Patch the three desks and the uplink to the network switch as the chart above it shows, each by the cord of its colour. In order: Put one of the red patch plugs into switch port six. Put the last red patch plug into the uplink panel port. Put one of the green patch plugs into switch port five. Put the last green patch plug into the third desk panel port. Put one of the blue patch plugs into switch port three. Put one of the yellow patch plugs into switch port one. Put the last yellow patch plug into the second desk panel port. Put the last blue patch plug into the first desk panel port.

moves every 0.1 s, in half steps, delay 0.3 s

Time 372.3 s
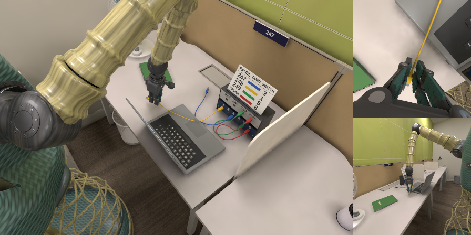C551 R478701449489599507450501413013e511535407

R600458464512572509500e496450423
R598468461513574506500e464438470
R593472457514574503500e436432514
R588478452513572502500e414434556
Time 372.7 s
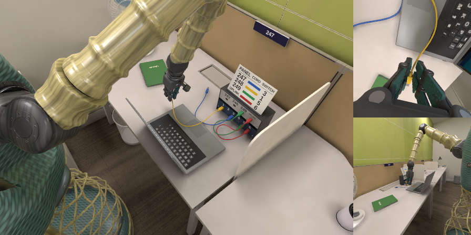C551 R498688443487597521415500447013e522527379

R588482448513572499500e412448575
R580488443514572496500e423468583
R578494440513574495500e439486581
R576502441512574493500e453506581
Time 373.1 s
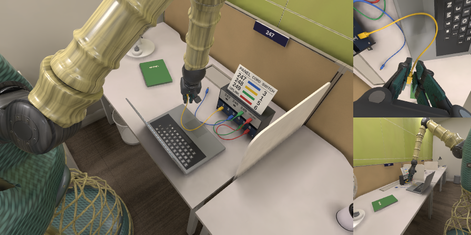C551 R520682432501593536400499506013e509513380

R575510442513570490500
R574520452510564489500
R572528464508556490500
R562532479505542492500
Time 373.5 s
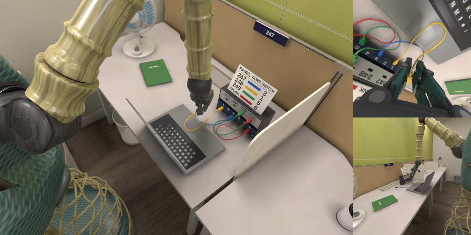C551 R537682419526589539417499556013e500513394

R549530492502526496500
R527518498501512497500
hold
hold
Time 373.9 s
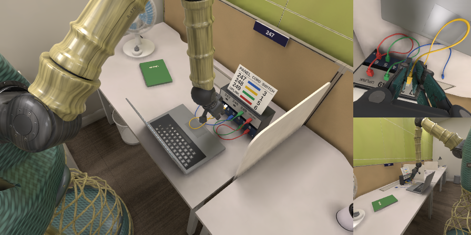C551 R550687414540586532438500578013e501519402

hold
hold
hold
hold
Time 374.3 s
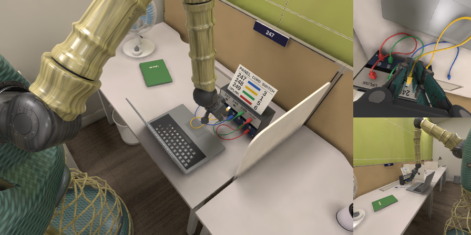C551 R552689414542585531441500580013e502522405

hold
hold
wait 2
R505496504493502509500
R510494508486502520500
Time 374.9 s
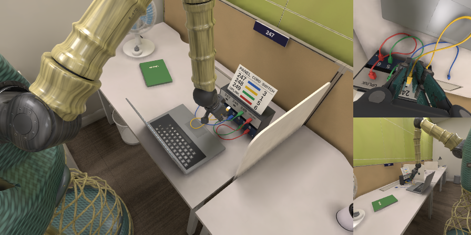C551 R552689414542585531440500580013e502522405

R513490511481502527500
R515488510478502529500
R516488511480500526500
R515490514485500518500
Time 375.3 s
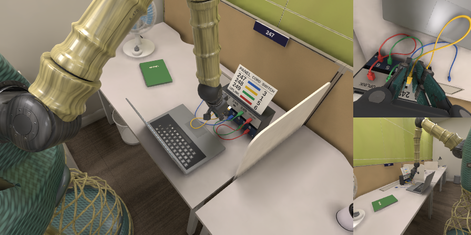C551 R553688415534591525441500581013e503520400

R514494512492500510500
R513496511498500504500
R510498508
R509498507
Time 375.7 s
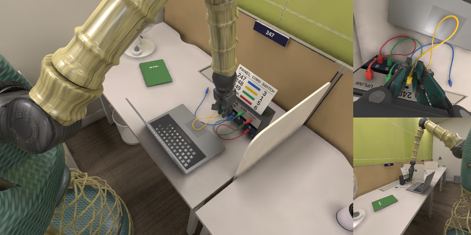C551 R557686418519597513442500581013e511517384

hold
hold
hold
R504500502
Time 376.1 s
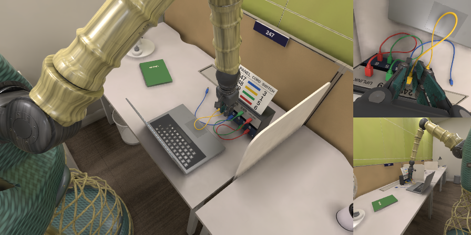C551 R559686419517598512441500581013e513518382

R508500505
R511500507
R512500509501502497500
R516500511
R516500511502500496500
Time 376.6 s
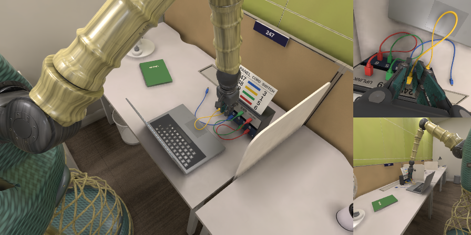C551 R559686420517598512441500581013e514519382

R515500510
hold
hold
R511498507502502496500
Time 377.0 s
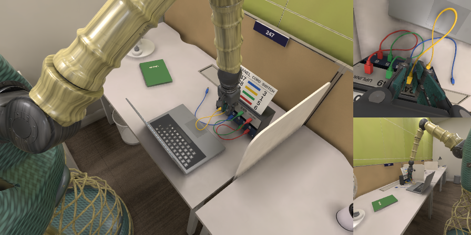C551 R561686420518598512441500581013e515520382

R508498505
R503498501502502499500
R499498498
hold
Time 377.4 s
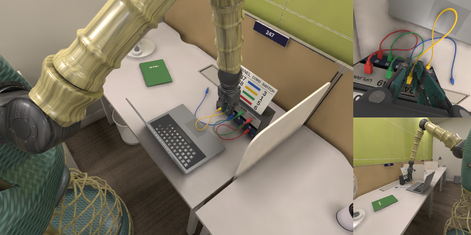C551 R561686420517598512441500581013e515520382

R496498498
hold
hold
R499498498500500500500
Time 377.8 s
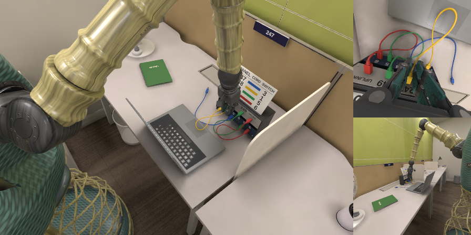C551 R561686420518598513442500581013e514519382

hold
hold
hold
R500498500500500500500
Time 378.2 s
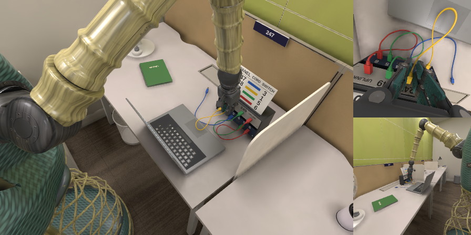C551 R561686420518598513442500581013e514519382

hold
hold
hold
R500500500500500500510
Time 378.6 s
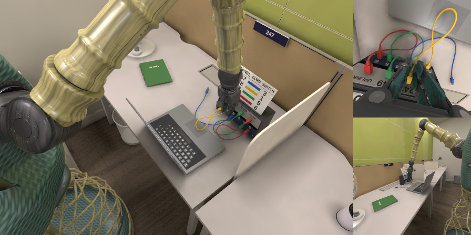C551 R561686420517598513441500581013e515519381

R500500500500500500509
hold
R497498499
hold
hold
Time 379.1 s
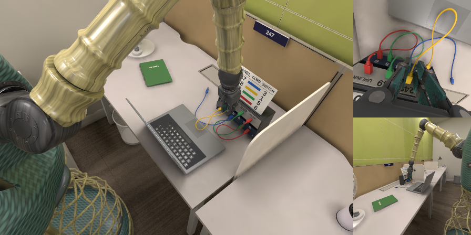C551 R561686420517598513441500581023e515519381

hold
hold
hold
hold
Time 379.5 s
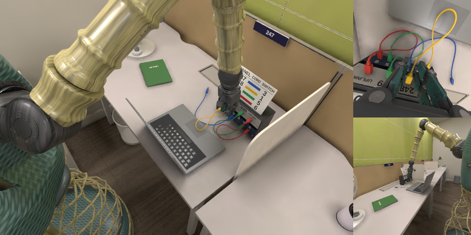C551 R561686420517598513441500581022e515519381

R497498499499502498500
R496498500
hold
hold
hold
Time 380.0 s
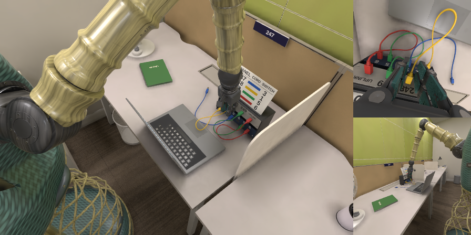C551 R560686420518598513442500581022e514519382

R496482498
R492464495
R486446497501502502500
R482436501502506503500
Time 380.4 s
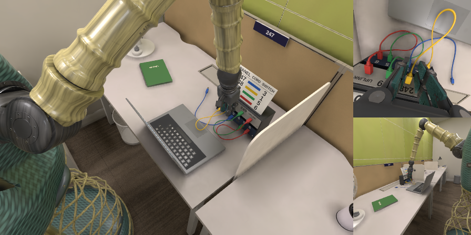C551 R560686420518598512442500581022e514519383

R478432518507516508500
R470438536510528513500
R462452553515540521500
R456466568518550526516
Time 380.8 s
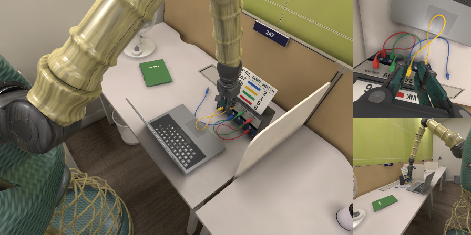C551 R557674420517598513445498583022e508509374

R456482575522554529500
R456494579523558531500
R460504577525560530500
R462510574525560530500
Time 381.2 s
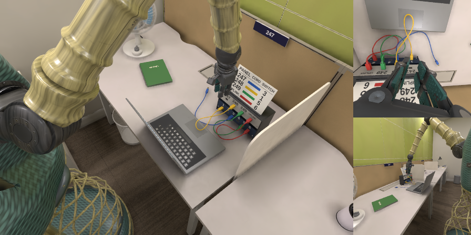C551 R549664433507598521475481595035e508507368

R466514569526558531500
R472518566526558531500
R479522559525560530500
R482526552525560530500
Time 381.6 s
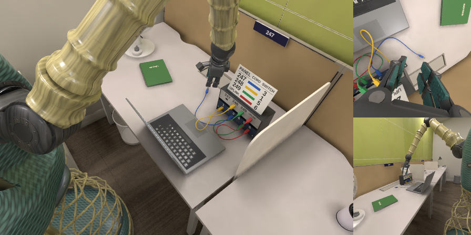C551 R542665447499594534517466593038e513511367

R487530545525560530500
R495532538526560531500
R501536532526560531500
R504542526525560530500e579624430
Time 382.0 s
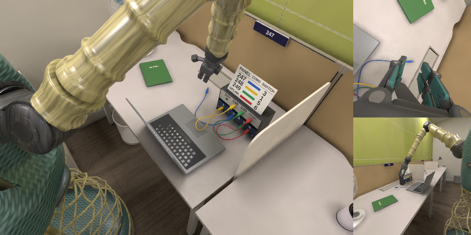C551 R536670461498585553567461564038e527526360

R508546521525560530500e571632435
R512548516525558530500
R516552511524556528500
R520554507522552524500e540632458
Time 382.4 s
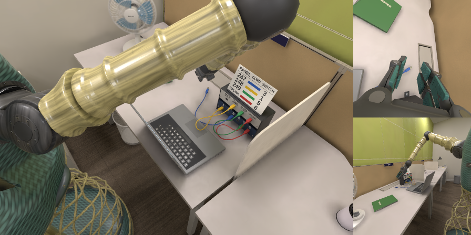C551 R536677468505576565592470527038e539543351

R522556506517542520500e520586495
R516556507514532515500e511558514
R509552507510522508500e508550521
R506540506506514506500
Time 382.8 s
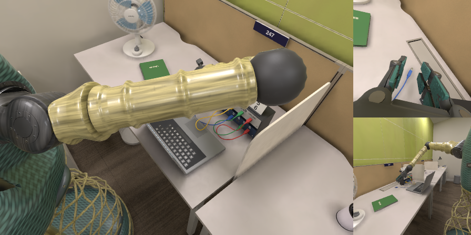C551 R540688471519568571598490484038e550572340

R501524502
hold
hold
R502500499
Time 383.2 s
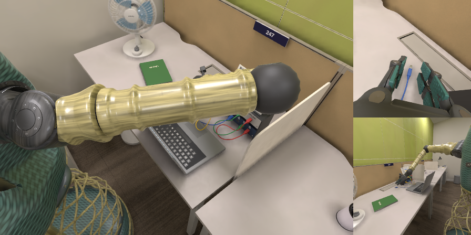C551 R543699472526565572594500466038e552582345

hold
hold
R498500501
hold
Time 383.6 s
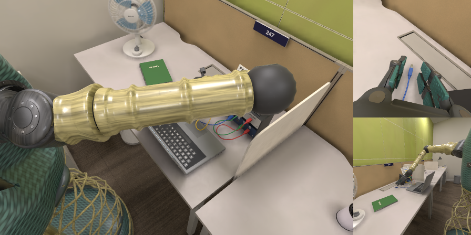C551 R543700472526564572594500466038e552583344

hold
hold
hold
hold
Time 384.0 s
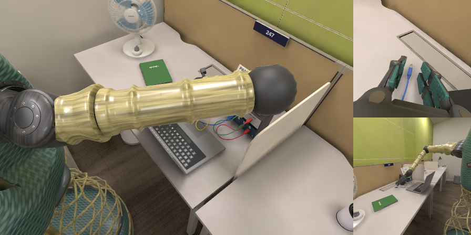C551 R543700473526564572594500466038e552583345

hold
hold
hold
hold
R502510503500500500493
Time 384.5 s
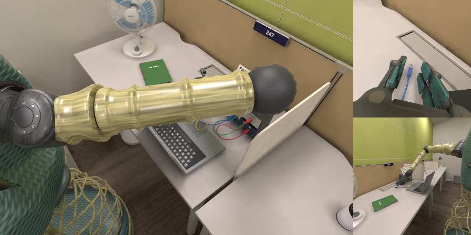C551 R543700473526564572594500466038e552583345

R504522507501498497486
R505528509
R504528507
R503520505
R499514503
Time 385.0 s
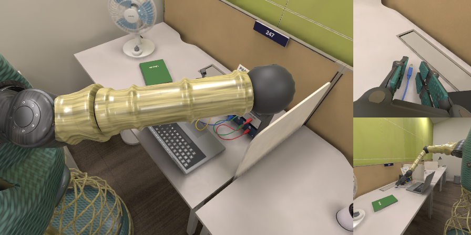C551 R544703473526564572594499467024e552585347

R499510503
R500508504
R500506504
R499506503
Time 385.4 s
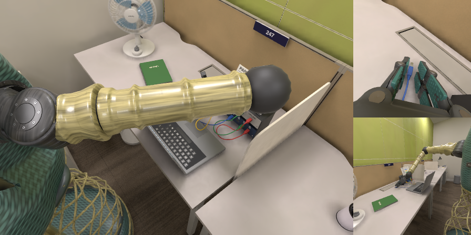C551 R544708475526564572594500467024e552587349

hold
hold
hold
R497502499500500500476
